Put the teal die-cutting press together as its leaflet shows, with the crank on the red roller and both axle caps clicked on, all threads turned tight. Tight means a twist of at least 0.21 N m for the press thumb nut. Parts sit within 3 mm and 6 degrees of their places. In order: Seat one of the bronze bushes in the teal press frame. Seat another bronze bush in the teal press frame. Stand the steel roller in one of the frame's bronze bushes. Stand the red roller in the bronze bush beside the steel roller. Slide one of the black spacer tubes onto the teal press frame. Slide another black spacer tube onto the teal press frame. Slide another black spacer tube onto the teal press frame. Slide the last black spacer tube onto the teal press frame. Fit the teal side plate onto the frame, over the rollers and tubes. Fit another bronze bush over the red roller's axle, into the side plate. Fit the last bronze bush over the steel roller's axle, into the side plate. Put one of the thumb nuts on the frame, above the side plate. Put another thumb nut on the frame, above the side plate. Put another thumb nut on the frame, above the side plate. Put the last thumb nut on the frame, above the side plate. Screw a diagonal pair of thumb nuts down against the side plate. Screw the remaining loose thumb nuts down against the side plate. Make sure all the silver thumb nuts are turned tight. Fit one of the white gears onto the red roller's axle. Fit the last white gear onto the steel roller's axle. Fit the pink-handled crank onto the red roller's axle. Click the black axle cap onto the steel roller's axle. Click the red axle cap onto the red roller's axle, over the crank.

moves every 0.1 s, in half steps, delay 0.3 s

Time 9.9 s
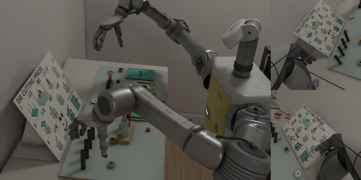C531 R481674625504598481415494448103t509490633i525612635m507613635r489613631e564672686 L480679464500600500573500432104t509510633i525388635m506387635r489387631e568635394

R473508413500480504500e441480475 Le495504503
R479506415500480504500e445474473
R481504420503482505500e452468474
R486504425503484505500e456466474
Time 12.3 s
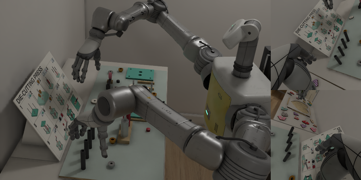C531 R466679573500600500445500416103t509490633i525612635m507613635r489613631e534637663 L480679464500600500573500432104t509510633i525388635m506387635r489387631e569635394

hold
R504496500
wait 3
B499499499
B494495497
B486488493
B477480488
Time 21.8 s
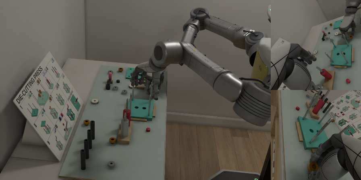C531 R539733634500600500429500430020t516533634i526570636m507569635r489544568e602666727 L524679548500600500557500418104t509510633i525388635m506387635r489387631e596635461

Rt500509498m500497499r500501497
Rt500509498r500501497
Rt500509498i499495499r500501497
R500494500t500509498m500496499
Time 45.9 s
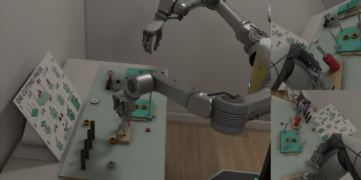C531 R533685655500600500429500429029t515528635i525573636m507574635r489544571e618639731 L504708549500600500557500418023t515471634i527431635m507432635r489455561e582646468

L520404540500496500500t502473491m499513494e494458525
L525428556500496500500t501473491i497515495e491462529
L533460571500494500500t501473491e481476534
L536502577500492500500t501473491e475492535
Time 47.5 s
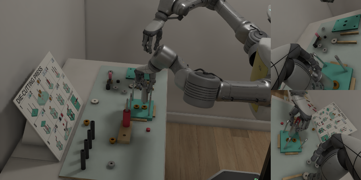C531 R533685655499600500429500429029t515528635i525573636m507574635r489544571e618640731 L525710600500600500570500428023t515471634i526430635m507432635r489453560e563647495

L502494498500498500500t501473491
Lt501473491
Lt501473491
Lt501473491
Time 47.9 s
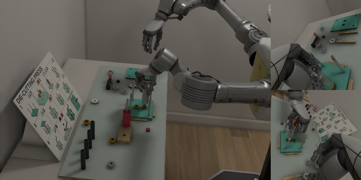C531 R534685655499600500429500429029t515528635i525573636m507574635r489544571e618639731 L526712601500600500570500428024t515471634i526430635m507432635r489453560e563648495

Lt501473491
Lt501473491
L502496498t501473491
Lt501473491
Lt501473491
Lt501473491
Lt501473491
L502496498t501473491
L502500498502500502500t501473491
L502504498502500504500t501473491
L502506498t501473491
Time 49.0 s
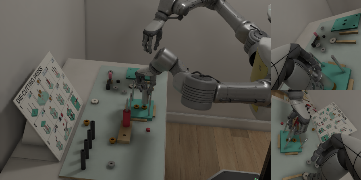C531 R534685655499600500429500429029t515528635i525573636m507574635r489544571e618639731 L526712601500600500570500429024t515471634i526430635m507432635r489453560e563648495

L504506498t501473491
L504508498t501473491
L504506498t501473491
Lt501473491
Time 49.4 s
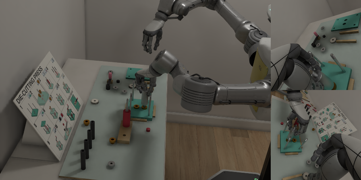C531 R534685655499600500429500429029t515528635i525573636m507574635r489544571e618639731 L525714601499600501570502429024t515471634i526431635m507432635r489453560e562651495

L502496500t501473491
Lt501473491
Lt501473491
L502498498t501473491
L502502498t501473491
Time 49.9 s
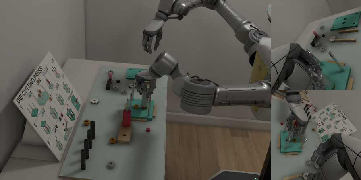C531 R534685655499600500429500429029t515528635i525573636m507574635r489544571e618639731 L525715601499600501570502429024t515471634i526430635m507432635r489453560e562652495

L502506498t501473491
L502508498t501473491
L504508498t500486496i499507498m500506498
Lt500501500i500501500m500501500
Li500499500m500499500
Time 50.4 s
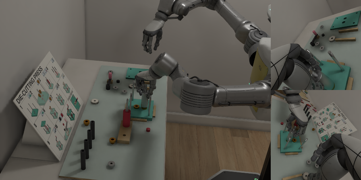C531 R534685655499600500429500429029t515528635i525573636m507574635r489544571e618639731 L525717601499600501570502429024t515471634i526430635m507432635r489453560e562653495

L502500500
Lt500500499i500499500m500499500
Li500499500m500499500
Lt499504500i500495500m500495500
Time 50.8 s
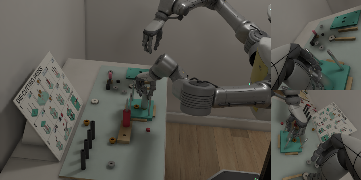C531 R534685655499600500429500429029t515528635i525573636m507574635r489544571e618639731 L526718601499600501570502429027t515473634i527429636m507430636r489453560e562654495

Lt499505500i499494499m500492499r500502505
L502498498t500503500i499496499m500494499
Lt500499500i499499500m500498500r500501506
Lr500501506
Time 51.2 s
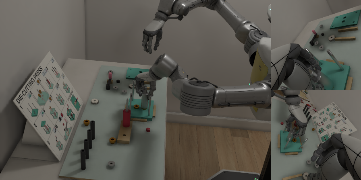C531 R534685655499600500429500429029t515528635i525573636m507574635r489544571e618640731 L525718601499600501570502429033t514475634i526426636m507427636r489453560e562654495

Lr500501505
L502496498r500501504
L502494498
L502480498e502482502
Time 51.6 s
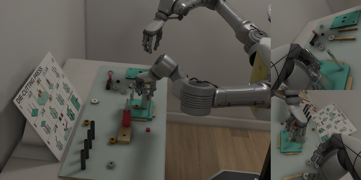C531 R534685655499600500429500429029t515528635i525573636m507574635r489544571e618640731 L525718601499600501570502429036t514476634i525423635m507423635r489456569e562654495

L502460498e506468499
L495440486500504500500e513458491
L485428467500510500500e524450478
L473436446500514500500t499503500i500497500m500497500
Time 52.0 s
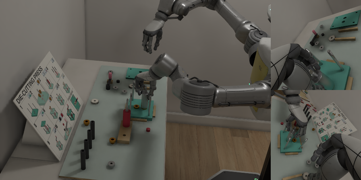C531 R533685655499600500429500429029t515528635i525573636m507574635r489544571e618639731 L525715600499600501570502429036t514475634i525424635m507423635r489456571e563650495

L461460427500520498500
L454482418500524498500
L452494414500524500500
L454508414498524500500
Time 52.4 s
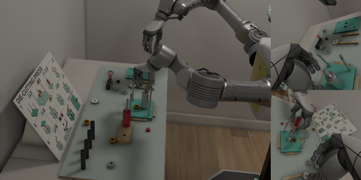C531 R534685655499600500429500429029t515528635i525573636m507574635r489544571e618640731 L521702592499600501564502423039t514476634i525422635m507422635r489456571e569642487

L456524418498522498500
L461534431498518498500
L473534452500514500500
L485526471500508500500
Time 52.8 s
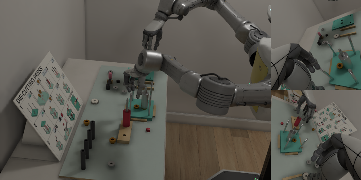C531 R534685655499600500429500429029t515528635i525573636m507574635r489544571e618640731 L510703574500600501549501413042t514478634i525421635m507420635r489456571e573644479

L495510486498504500500
L502500498e497496506
hold
hold
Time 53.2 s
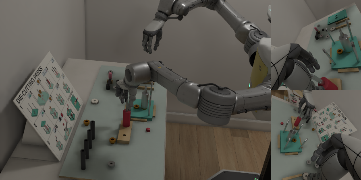C531 R533685655499600500429500429029t515528635i525573636m507574635r489544571e618640731 L505709565501600501542501409042t514478634i525421635m507420635r489456571e573649477

hold
R502498498
hold
hold
hold
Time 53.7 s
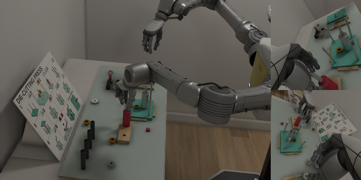C531 R534685655499600500429500429029t515528635i525573636m507574635r489544571e618640731 L505709565500600500541500409042t514478634i525421635m507420635r489456571e573648478

L502524502
L500548502500500502500
L500548500
L502534500t500498500i500502500m500502500
L504516500t501494500i500505500m500506500
L504506500t501491500i500508500m500509500
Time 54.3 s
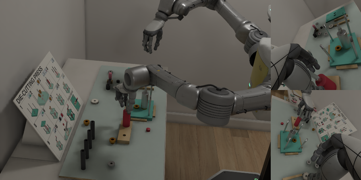C531 R534685655499600500429500429029t515528635i525573636m507574635r489544571e618640731 L505716566500600500541500409042t514478634i525421635m507420635r489456571e572652478

Li500510500m500510500
Lt500498500i500501500m500500499
Lt500491498i500502499m499502498r500500498
Lt502479493i499506497m499506496r500500497
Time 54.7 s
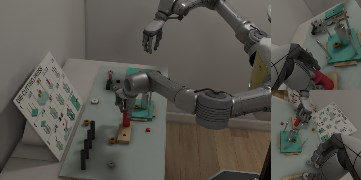C531 R534685655499600500429500429029t515528635i525573636m507574635r489544571e618640731 L505719566500600500541500409030t515473634i525427636m507427636r489456571e572653478

L502494500t502474491i499511496m499510496r500500497
L502490500t502477492i498512496r500500497
L502478500t502477493i498516496m500513496r500500497
L502468500t501477493r500500497
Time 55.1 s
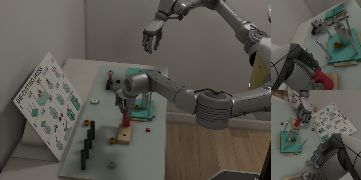C531 R534685655499600500429500429029t515528635i525573636m507574635r489544571e618640731 L505719566500600500541500409025t515469633i526428635m506429634r489456569e572653478

L502464502t502476492r500499497
L502464502t502475491r500499497e499480508
L502474500t502474491i498513496r500499497e499486506
Lt502474491r500499497
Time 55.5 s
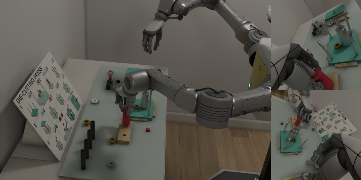C531 R534685655499600500429500429029t515528635i525573636m507574635r489544571e618640731 L505715566500600500541500409024t515470634i526429635m507431634r489456565e573651478

Lt502474491
Lt502475491r500499498
L504492502t502475491r500499499
L509470515t502475491
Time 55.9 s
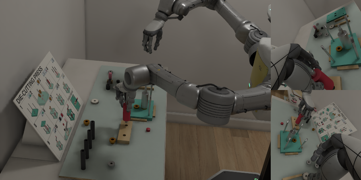C531 R534685655499600500429500429029t515528635i525573636m507574635r489544571e618639731 L505712566500600500541500409024t515469634i526429635m507431634r489455562e573649478

L513444533502500500500t502475491
L519424548t502475491
L521414556502498502500t502475491
L522410560t502475491e491458535
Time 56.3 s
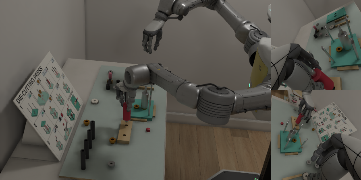C531 R533685655500600500429500429029t515528635i525573636m507574635r489544571e618639731 L505708568500600500541501409023t515469634i526429635m507431635r489454560e573647479

L524418562504500500500t502475491e490458539
L527448570t502475491
L527488576504500502500t502475491
L527532576504500502500t502475491
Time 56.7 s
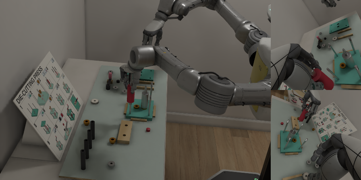C531 R534685655500600500429500429029t515528635i525573636m507574635r489544571e618640731 L509691580499600502542502409023t515469634i526429635m507431635r489454560e571638485

L524562566504500502500t502475491i497514495
L518586544t502475491e474538527
L512594523t501475491e479542516
L507578507t501475491
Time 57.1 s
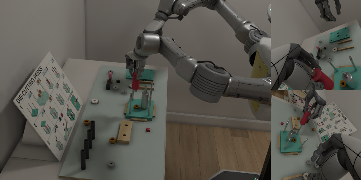C531 R534685655499600500429500429029t515528635i525573636m507574635r489544571e618639731 L515692596499600504542504409023t515469634i526429635m507431635r489454560e566639494

L504552500t501475491
L504524498t501475491
Lt501475491
Lt501475492
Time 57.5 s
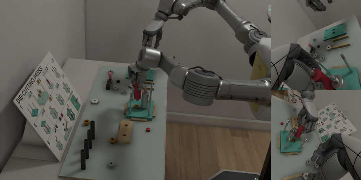C531 R533685655499600500429500429029t515528635i525573636m507574635r489544571e618640731 L516709601499600505542505409024t515469634i526429635m507431635r489454560e563647496

Lt501475492
L502498498t501475492
L500502498t501475491
L500506498500500502500t501474491
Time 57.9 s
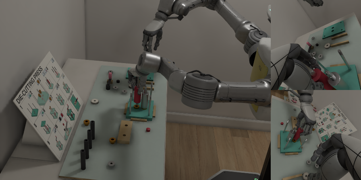C531 R534685655499600500429500429029t515528635i525573636m507574635r489544571e618640731 L517711601498600505542505409024t515469634i526429635m507431634r489454560e563647495

L502508498t501474491
L504506498t501475491
L502506498t501475491
L502508498t501475491
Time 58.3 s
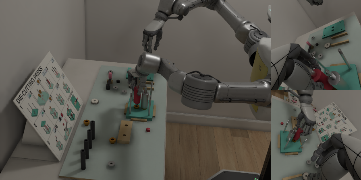C531 R534685655499600500429500429029t515528635i525573636m507574635r489544571e618640731 L516713601498600505542506409024t515470634i526429635m507431634r489454560e563649495

Lt501475491
L504500500t501475491
Lt501475491
Lt501475491
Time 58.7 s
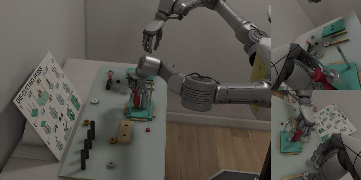C531 R534685655499600500429500429029t515528635i525573636m507574635r489544571e618640731 L516715601498600505542506409024t515470634i526429635m507431634r489454560e562650495

L502496498t501475492
L502502498t501475492
L502506498t501475492
L502508498t501475491i498513496
L502510498t500481494i499510497m500508496
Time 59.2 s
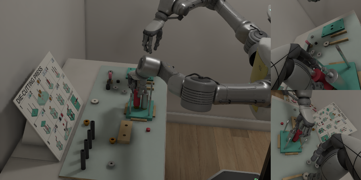C531 R534685655499600500429500429029t515528635i525573636m507574635r489544571e618640731 L516716601498600505542506409024t515470634i526429635m507431634r489454560e562650495

Lt500493498i499503499m500503499
Lt500501500i500499500m500499500
hold
Lt500501500m500499500
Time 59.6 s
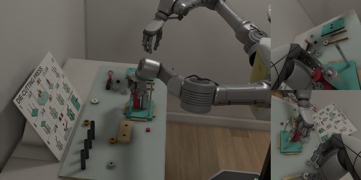C531 R534685655499600500429500429029t515528635i525573636m507574635r489544571e618640731 L516718601498600505542506409024t515470634i526429635m507431634r489454560e562652495

Li500499500
Lt500503500i500497500m500497500
Lt499504500i499496500m500496500
hold
Li500499500m500498500r500502505
Lm500499500r500501506
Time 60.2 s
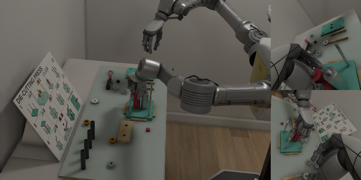C531 R534685655499600500429500429029t515528635i525573636m507574635r489544571e618640731 L516718601498600505542506409031t515473634i526425635m507427635r489454560e562652495

L502496500m500499500r500501506
Lr500501506
L504496500t500499500
L504492498r500501503
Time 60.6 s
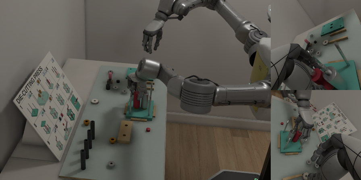C531 R534685655499600500429500429029t515528635i525573636m507574635r489544571e618640731 L516718601498600505542506409036t514476634i526423635m507424635r489455565e562652495

L502478498
L502464498r500500501
L502448498r500500501e506466503
L502440500
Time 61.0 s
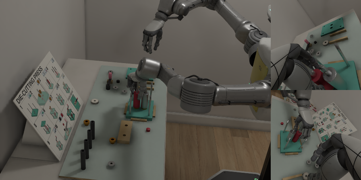C531 R534685655499600500429500429029t515528635i525573636m507574635r489544571e618640731 L516717601498600505542506409035t514475634i526423635m507424635r489456570e562651495

L502446500
L504460500
L502478498
hold
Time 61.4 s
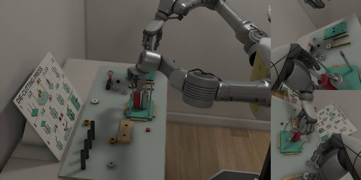C531 R534685655499600500429500429029t515528635i525573636m507574635r489544571e618640731 L516706601497600505542506409035t514475634i526424635m507424635r489456571e564644495

L502498498
hold
Lm500499501
Lt499504501i499495501m500504498
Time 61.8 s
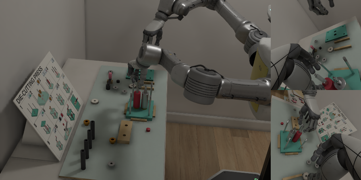C531 R534685655499600500429500429029t515528635i525573636m507574635r489544571e618640731 L516702601498600505542506409035t514475634i526424635m507424635r489456571e564642495

Lt498514502i497483502m499518486
Lt496526501i495476502m499528466
Lt495529498i494472498m500524457
Lt497521497i494481496m501510467
Lm501501480
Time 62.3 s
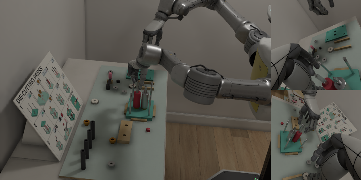C531 R534685655499600500429500429029t515528635i525573636m507574635r489544571e618640731 L516702601498600505542506409048t512489636i523407638m506443618r489456571e564642495

Lm500500491
Li499499500m500500495
Lt500501500
L500498496t501496501i500508502
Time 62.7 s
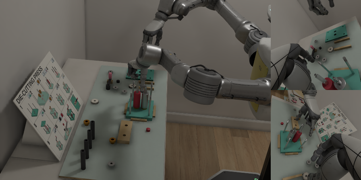C531 R534685655499600500429500429029t515528635i525573636m507574635r489544571e618640731 L516702601498600505542506409073t509509633i517388634m507453582r489456571e564642495

L488496481t501492501i499512502
L474496462500496500500t502489501i500513501
L458500444500494500500t502489500i500511500
L447504431498494500500t502490500i500509500
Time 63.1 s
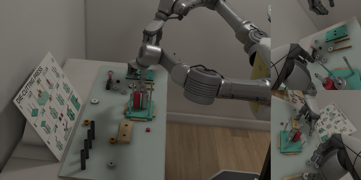C531 R534685655499600500429500429029t515528635i525573636m507574635r489544571e618640731 L515702600498600505542506409066t509506634i516395636m507453580r489456571e565643495

L443508425498494498500t502490500i500509500e506512481
L443510425498494498500t502490500i500510500e505512485
L443510427498494500500t502490500i500510500e503516488
L443510425498494500500t502490500i500510500e499518492
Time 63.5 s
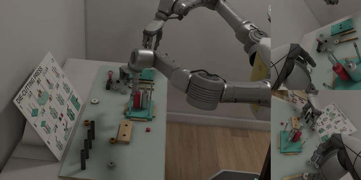C531 R534685655499600500429500429029t515528635i525573636m507574635r489544571e618640731 L504703586498600504546505411046t512492634i516408636m507453580r489456571e567645489

L443510425498492500500t502491500i500510500
L443510427498492500500t501492500i500506499
L443510427496494500500t501493500i500505499
L445510427496494498500t499499500i500507499
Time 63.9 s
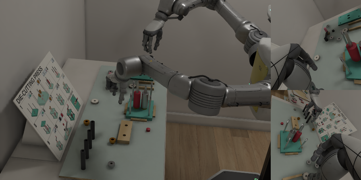C531 R534685655499600500429500429029t515528635i525573636m507574635r489544571e618640731 L491706570499600503550503413027t514480634i516421636m507453580r489456571e568648486

L445510427498492498500t500490497i501517496m500500497r500500498
L445508429498492500500t500499500i499500500m500499500r500501500
L456508442t500496499i500501500m500500501r500501500e488514519
L468504459498496502500t499502501i499491502r500500501
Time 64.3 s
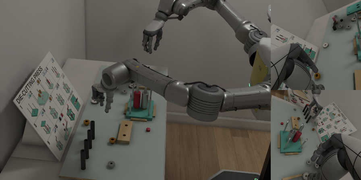C531 R534685655499600500429500429029t515528635i525573636m507574635r489544571e618640731 L479708555500600502554501416015t515474634i517431634m507453579r489456571e566653487

L484500477
hold
hold
hold
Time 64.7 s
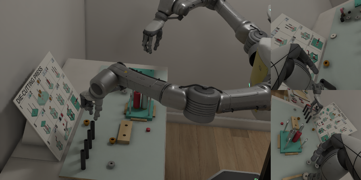C531 R534685655499600500429500429029t515528635i525573636m507574635r489544571e618639731 L471710545500600501557501418016t515472634i516428635m507453580r489457571e565655489

hold
hold
L500522502498500498500
L498546504
L500548502
